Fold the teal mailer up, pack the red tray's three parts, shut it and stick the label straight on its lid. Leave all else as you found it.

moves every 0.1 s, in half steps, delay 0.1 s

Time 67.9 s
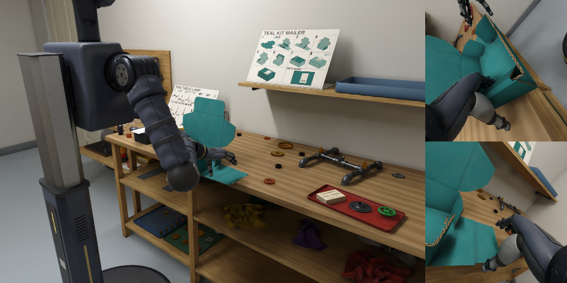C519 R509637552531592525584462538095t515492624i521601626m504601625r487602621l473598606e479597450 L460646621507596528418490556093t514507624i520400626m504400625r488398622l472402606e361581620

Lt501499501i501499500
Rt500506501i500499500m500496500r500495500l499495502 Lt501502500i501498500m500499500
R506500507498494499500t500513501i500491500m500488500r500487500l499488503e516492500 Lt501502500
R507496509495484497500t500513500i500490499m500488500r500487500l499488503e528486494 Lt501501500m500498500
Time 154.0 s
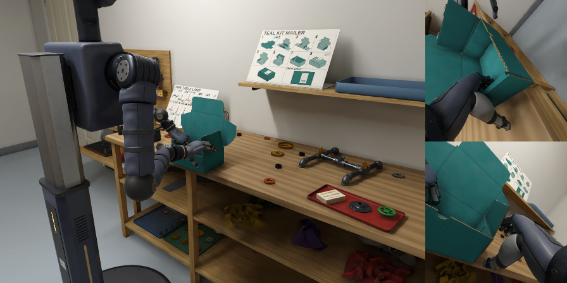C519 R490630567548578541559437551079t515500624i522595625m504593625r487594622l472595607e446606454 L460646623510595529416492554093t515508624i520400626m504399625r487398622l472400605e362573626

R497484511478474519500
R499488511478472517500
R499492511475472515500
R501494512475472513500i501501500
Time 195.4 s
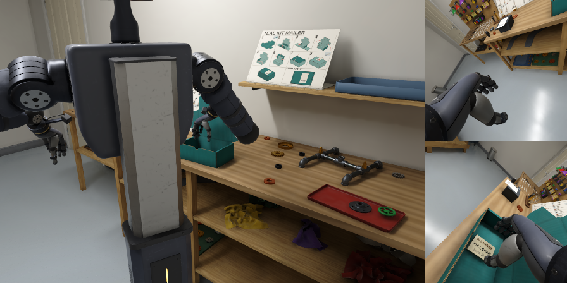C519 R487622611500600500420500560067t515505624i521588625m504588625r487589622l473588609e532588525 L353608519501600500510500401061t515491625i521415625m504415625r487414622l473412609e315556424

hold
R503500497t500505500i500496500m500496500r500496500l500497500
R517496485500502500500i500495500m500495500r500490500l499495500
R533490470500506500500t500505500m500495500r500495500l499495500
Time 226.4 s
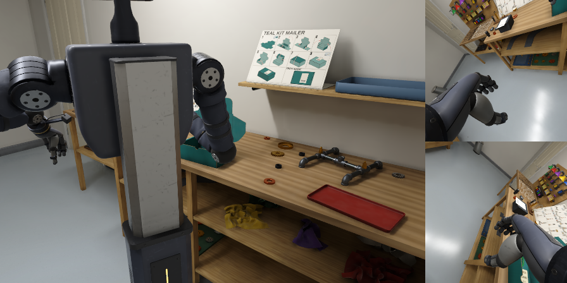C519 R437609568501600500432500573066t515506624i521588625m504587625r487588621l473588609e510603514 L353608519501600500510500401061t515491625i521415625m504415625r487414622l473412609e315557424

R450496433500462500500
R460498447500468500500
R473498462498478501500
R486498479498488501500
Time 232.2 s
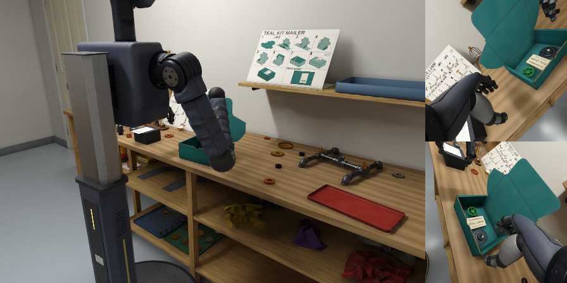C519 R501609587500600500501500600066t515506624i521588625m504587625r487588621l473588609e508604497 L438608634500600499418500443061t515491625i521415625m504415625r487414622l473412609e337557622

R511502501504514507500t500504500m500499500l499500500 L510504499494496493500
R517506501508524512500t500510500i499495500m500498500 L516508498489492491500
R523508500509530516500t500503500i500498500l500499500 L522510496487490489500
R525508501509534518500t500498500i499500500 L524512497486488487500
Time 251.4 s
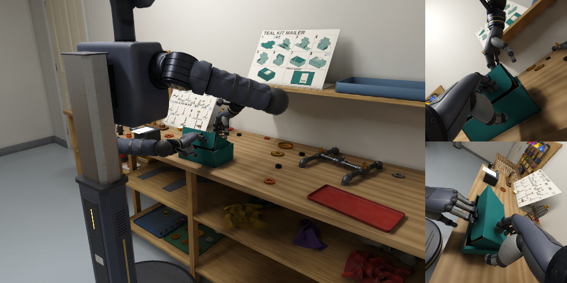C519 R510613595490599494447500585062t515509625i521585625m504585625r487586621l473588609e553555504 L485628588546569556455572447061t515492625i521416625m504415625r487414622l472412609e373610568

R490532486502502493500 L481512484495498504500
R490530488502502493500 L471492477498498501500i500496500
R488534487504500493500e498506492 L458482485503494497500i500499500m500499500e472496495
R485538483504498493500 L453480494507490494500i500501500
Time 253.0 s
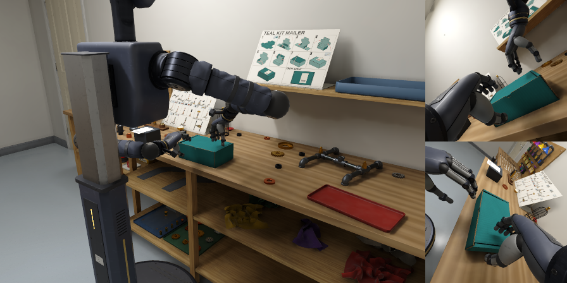C519 R507619591500600501448500585062t515509625i521585626m504586626r487586621l473588609e553557500 L468625587542564564466576445063t515492625i521414625m504414625r487414622l472411609e361608565

hold
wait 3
R498498499 L499500498
hold
L499498498
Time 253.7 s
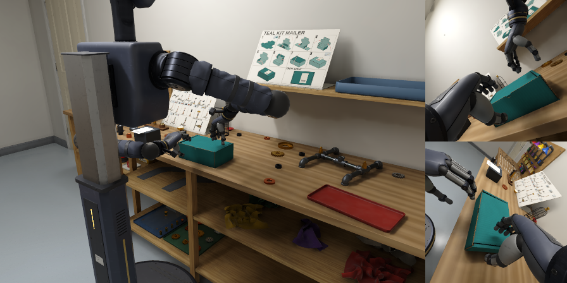C519 R507619591500600500448500585062t515509625i521585626m504586626r487586621l473588609e553556500 L468625587542564564466576445063t515492625i521414625m504414625r487414622l472411609e361608565

hold
hold
R507498519500496500500t500503500i500496500m500496500r500496500l500497500 L485500513500498500500t500498499i500504500m500504500r500504500l500502500
R516496541500492500500t500511500i500488500m500488500r500488500l500489500 L466496528502496499500t500490499i500512500m500512500r500512500l500510500
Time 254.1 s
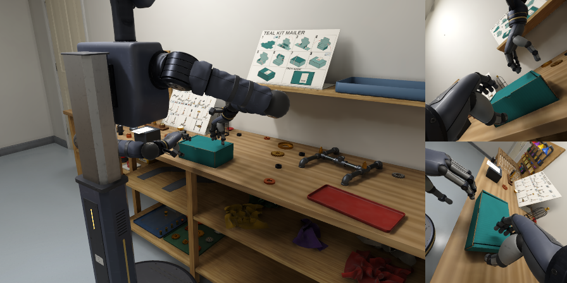C519 R507619592500600500447500585062t515509625i521585626m504586626r487586621l473587609e553556500 L468625587541564564466576445063t515492625i521414625m504414625r487415622l472411609e361608565

R525492568500486500500m500488500r500488500l500489500 L445494549502494499500t500490500i500512500m500512500r500512500
R532490586500480500500t500510500i500488500m500487500r500488500l500490499 L428492564502494499500t500489500i500512500m500512500r500512500
R535490588500480500500t500510500i500494500m500494500r500495500l500491500e483496581 L422492570504492499500t500490500i500505500m500505500r500505500l500507499e434466547
R532492576500484500500t500504500i500494500m500494500r500495500l500496500 L422490570504492499500t500491500i500505500m500505500r500505500l500509500e437462549
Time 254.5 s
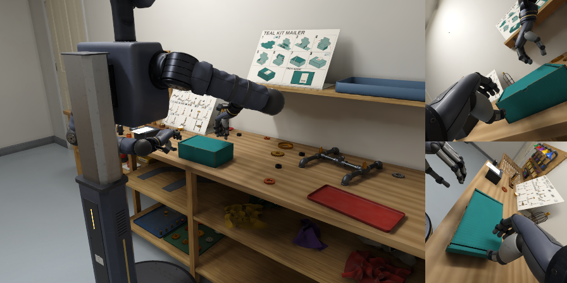C519 R513617607500600500438500578036t515520625i521572626m504571626r487572622l473574609e551557512 L455623597539563567468577445037t515481624i521429625m504428625r487429622l472422610e352604570

R519494547500490500500t500504500r500496500l500496500 L421490568503490497500t500498500m500502500r500503500e438456544
R507496519t500503499i500497499m500498499r500497500 L421490566503490497500t501488497i499510498m500506499l500504500
Rt500509498i500495499m500497499 L421490566504492499500t500497499i500502499m500501499
Rt500502500i500499500m500499500 L421492568504494501500t501487497i500506499m500504499
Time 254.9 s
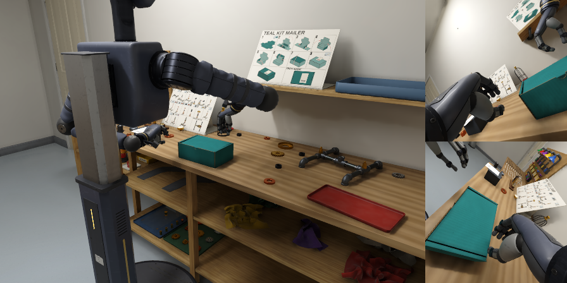C519 R516616615500600500433500574026t515526624i521567625m504567625r487568622l473569609e548556522 L438621612536561571473579445021t516471623i521436624m504433625r487432622l473430610e338594579

L421498568504494501500t499505501i500497501m500499500
L421502566504496501500t500498500i500501500m500501500
Ri500501500 L418506564504500501500t499507502i500496501m500499501
L418510562505502503500e461426546
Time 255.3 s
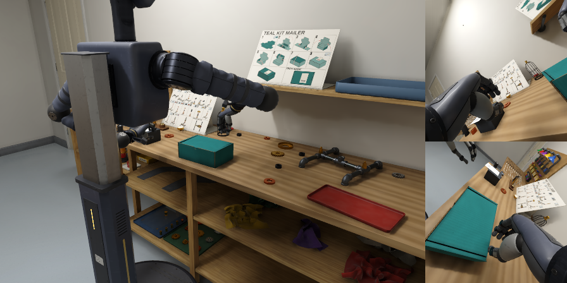C519 R516616615500600500433500574024t515527625i521566625m504566625r487568622l473569609e548556522 L421621626534559573474581447019t515469623i521436625m504434625r487432622l473431609e326581588

L418514562505504503500i500498501
L416518563505506505500
L416518563505506505500
L416518563505506505500
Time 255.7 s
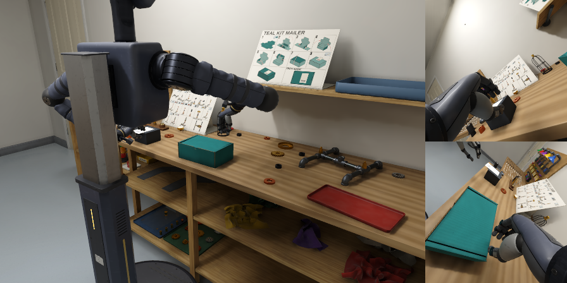C519 R516616615500600500433500574024t515527625i521566625m504566625r487568622l473569609e548556522 L405623638535557574471582450024t515473624i521433626m504433625r487432622l473431609e319565596

L418518562507506504500
L418518562507504504500
L428520562505504503500
L444522561503504503500
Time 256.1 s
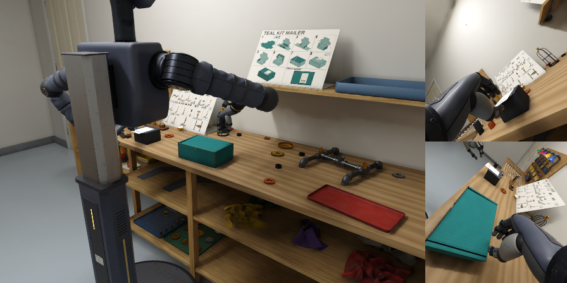C519 R516616615500600500433500574024t515527625i521566625m504566625r487568622l473569609e548556522 L386627653537555575466583456025t515473624i521433626m504433625r487432622l473431609e317556601

L477522550
L506520536501500502500
L514512519
R502500499
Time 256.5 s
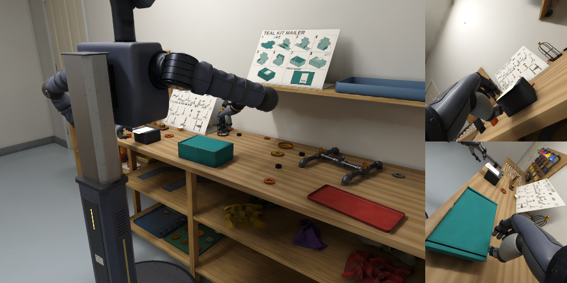C519 R516616615500600500433500574024t515527625i521566625m504566625r487568622l473569609e548556522 L382632663538554575464583458025t515473624i521433626m504433625r487432622l473431609e318557601

L501500498500500500500
hold
L500500500
L504500505
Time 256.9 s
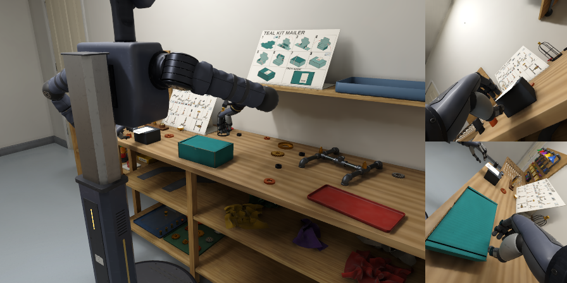C519 R516616615500600500433500574024t515527625i521566625m504566625r487568622l473569609e548556522 L382632663538554575464583458025t515473624i521433626m504433625r487432622l473431609e318558601

L509498510
L517498518
L522500525
L525500528
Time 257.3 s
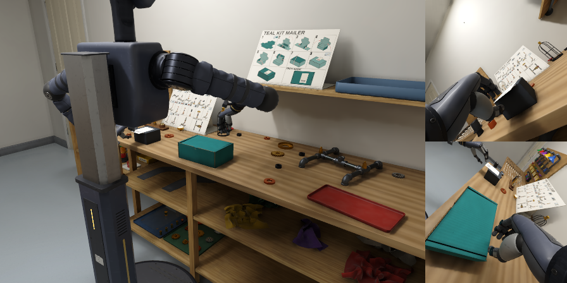C519 R516616615500600500433500574024t515527625i521566625m504566625r487568622l473569609e548556522 L385632666538554575464583458025t515473624i521433626m504433625r487432622l473431609e319559601

L525500528
L519498522
L512500513
L506500507
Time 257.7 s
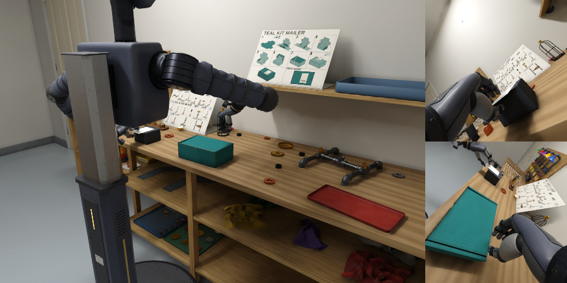C519 R516616615500600500433500574024t515527625i521566625m504566625r487568622l473569609e548556522 L389632671538554575464583458025t515473624i521433626m504433625r487432622l473431609e321562602

hold
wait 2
Lt500495500i500506500m500505500r500505500l500505500
hold
Lt500495500i500507500m500505500r500505500l500505500
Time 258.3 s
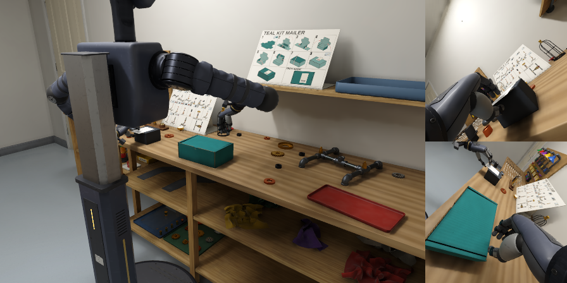C519 R516616615500600500433500574024t515527625i521566625m504566625r487568622l473569609e548556522 L390632672538554575464583458023t515472624i521434626m504434625r487433622l473432609e321563602

Lt500495500i500507500m500505500r500505500l500506500
Lt500496500i500506500m500505500r500505500l500506500
Lt500496500i500507500m500506500r500506500l500506500
Lt500495500i500506499m500506500r500506500l500506500
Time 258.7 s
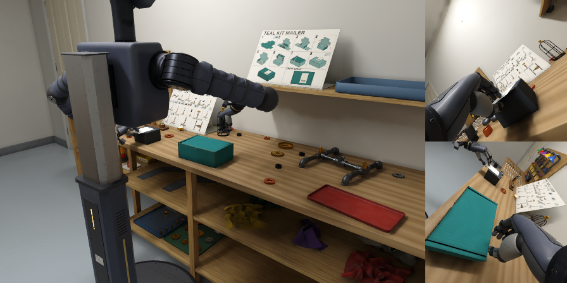C519 R516616615500600500433500574024t515527625i521566625m504566625r487568622l473569609e548556522 L390632672538554575464583458008t515466624i521443626m504441626r487440622l473439610e321563602

Lt500495500i500502499m500506500r500506500l500506500
Lt500499500i500504499m500501500r500507500l500506500
Lt501494498i499508498m500500499r500507500l500506500
Lt501489496i499510497m500502498
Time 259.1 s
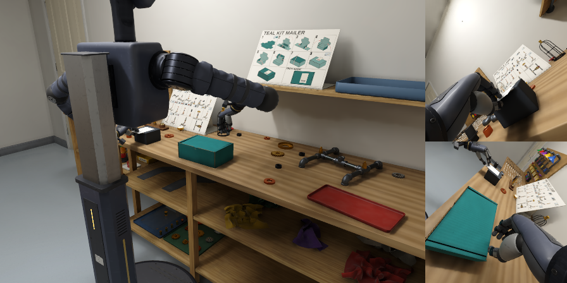C519 R516616615500600500433500574024t515527625i521566625m504566625r487568622l473569609e548556522 L390632671538554575464583458003t515464625i521445626m504447626r487448622l472447610e321563602

Lt501485494i499511496m500503498
Li499511496r501503499
Lt501488496
Li499512496r501503498
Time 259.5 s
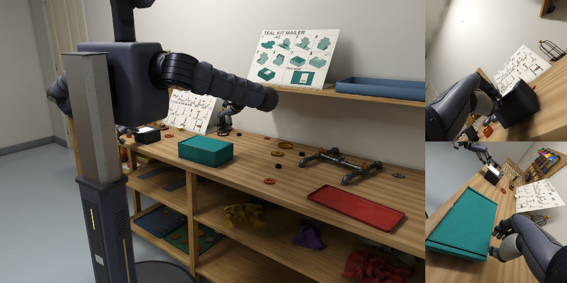C519 R516616615500600500433500574024t515527625i521566625m504566625r487568622l473569609e548556522 L390631672538554575465584458000t515461624i521446626m504447625r487452622l472451610e321563602

hold
hold
L494502493
L488498487
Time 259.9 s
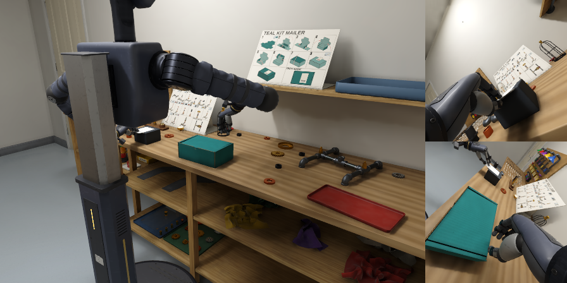C519 R516616615500600500433500574024t515527625i521566625m504566625r487568622l473569609e548556522 L390631672538554575465584458000t515461624i521447627m504447625r488452622l473451610e321563602

L478492475
L466482460
L456464446t501489495i499510496r500502499
L459446449t502487495i499510496m500503499
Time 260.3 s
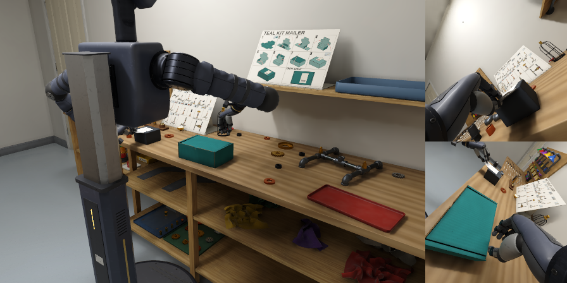C519 R517616615500600500433500575024t515527625i521566625m504566625r487568622l473569609e548556522 L386629668538554575464583458000t515460624i521448626m504448624r488452622l473451610e319558602

L470436452
L487434452
L513442451
L542456449
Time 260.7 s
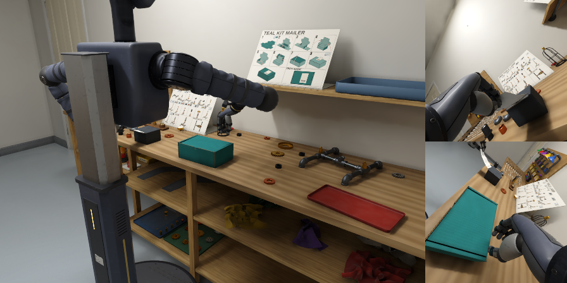C519 R516616615500600500433500574024t515527625i521566625m504566625r487568622l473569609e548556522 L379617657538555575464583457000t515459623i521449626m504447625r488453621l473451610e316541606

L571472449m501505498
L592482451502498499500
L603488453
L605488452
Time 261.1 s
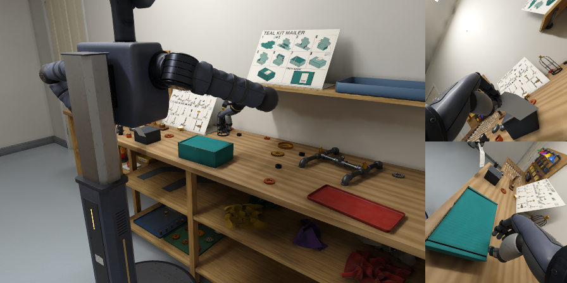C519 R516616615500600500433500574024t515527625i521566625m504566625r487568622l473569609e548556522 L393610646537554576464583458000t515459623i521449626m504448625r488453621l473451610e316543605

L604488450500500500500e518590474
L604490450
L605490452499500498500
L603490453
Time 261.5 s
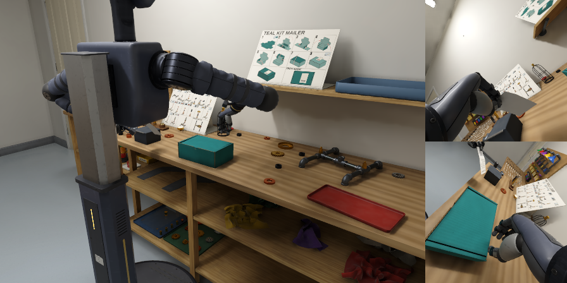C519 R516616615500600500433500574024t515527625i521566625m504566625r487568622l473569609e548556522 L412608637536554576465583457000t515459623i521449626m504448625r488453621l473451610e319563599

L603490453500500500500
L603490453e578600466
L606492456500500500500e589592469
R500500500 L608494462t503488496i500508497e599584468
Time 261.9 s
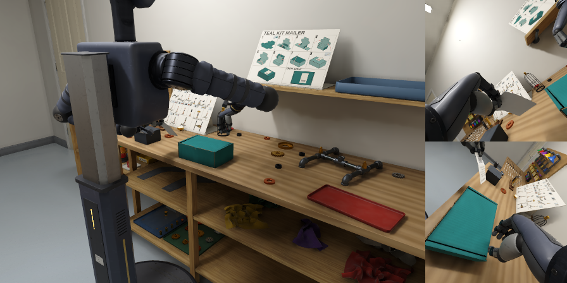C519 R516616615500600500433500574024t515527625i521566625m504566625r487568622l473569609e548556522 L437606626535554576465583457000t515459623i521449626m504448625r488453621l473451610e332586591

L609496466500500500500e605574467
L607498468e610562469
L609500468500500500500e612550471
L609500468e613540473
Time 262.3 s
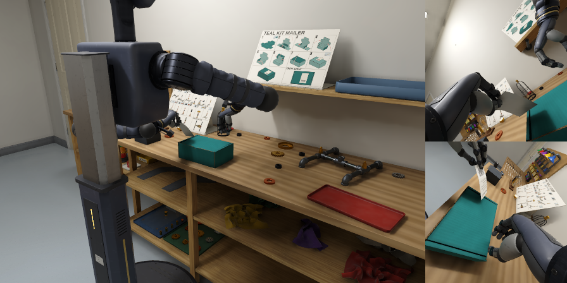C519 R516616615500600500433500574024t515527625i521566625m504566625r487568622l473569609e548556522 L460605618535554577466583457000t516459623i522449626m504448625r488453621l473451610e355602584

L610500469t503488496m500506497e613530473
L606502471500500500500e609520474
L592516472e593510476
L570532474e569504479
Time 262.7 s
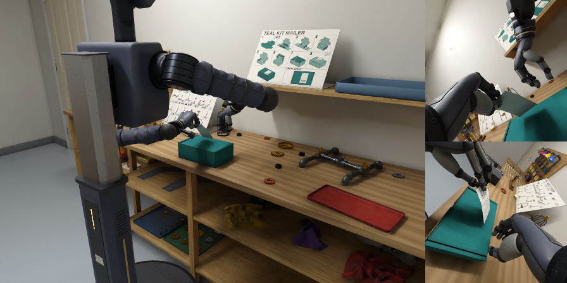C519 R516616615500600500433500574024t515527625i521566625m504566625r487568622l473569609e548556522 L484605612534554577466583457000t516459624i522449626m504448625r488453621l473451610e379609578

L531548477499500498500e529502484
L496556478
L481556478
L482546480
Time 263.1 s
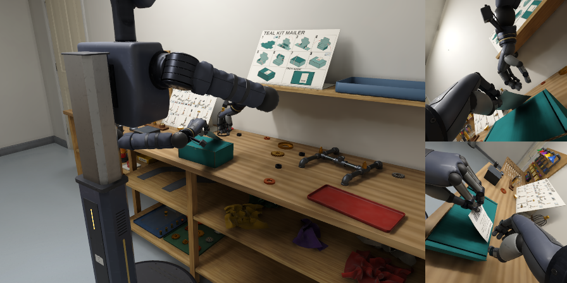C519 R517616615500600500433500574024t515527625i521566625m504566625r487568622l473569609e548556522 L492614607534554577467584457000t516459624i522449626m504448625r488453621l473451610e387610574

L487534483
L491524490
L495514495
hold
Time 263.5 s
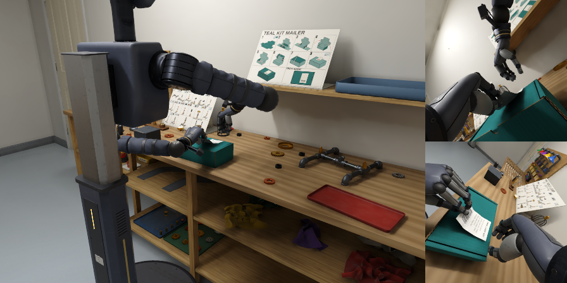C519 R516616615500600500433500574024t515527625i521566625m504566625r487568622l473569609e548556522 L490621603534554577467584457000t516459624i522449626m504448625r488453621l473451610e385610572

hold
hold
L500498500500498500500
L499498498500496500500
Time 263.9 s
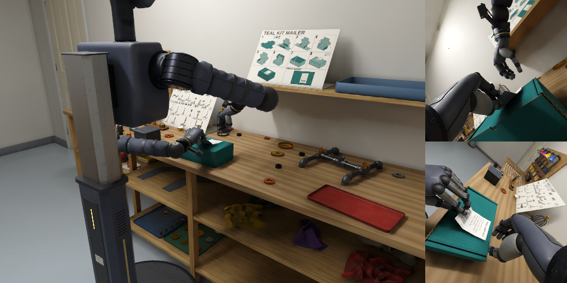C519 R516616615500600500433500574024t515527625i521566625m504566625r487568622l473569609e548556522 L489623603534554577467584456000t516459624i522449626m504448625r488453621l473451610e385610572

L498500499500494500500
L498500499500490500500
L498500499500490500500
L497498497500490500500
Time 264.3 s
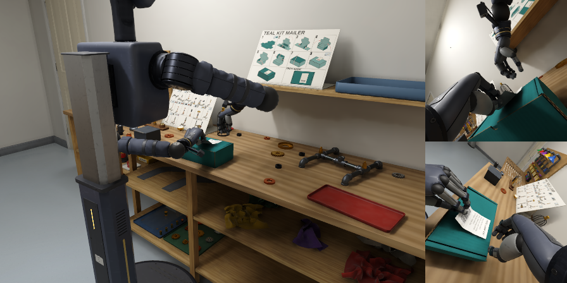C519 R516616615500600500433500574024t515527625i521566625m504566625r487568622l473569609e548556522 L489622603531554578469584455000t516459624i522449626m504448625r488453621l473451610e386610570

L498498499500492500500
L498500499500494500500
L498500501
hold
